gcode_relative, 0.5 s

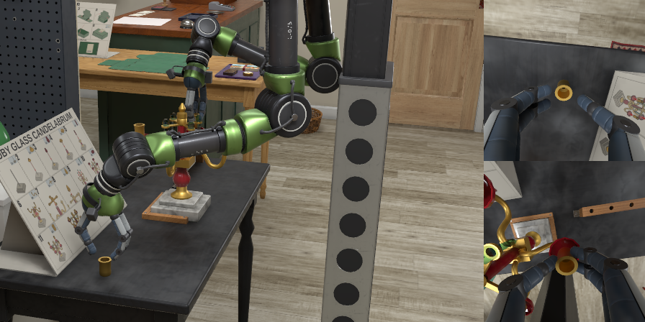R 341 -117 971, 2 0 -100, -6 -100 0, 16, tips 0 -17 144, 12 17 146, -12 17 146. L 400 392 799, 0 0 -100, 100 -1 0, 37, tips 0 28 145, 12 -27 146, -12 -27 146. Base. Camera -165 1730 1491, 19 -93 -32, -98 -21 3

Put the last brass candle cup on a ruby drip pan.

T1 G91 G1 X0.4 Y0.3 Z-9.4 A0.0 B0.0 C0.0 S1.5
T2 G91 G1 X0.0 Y0.0 Z0.0 A0.0 B0.0 C0.0 S37.5
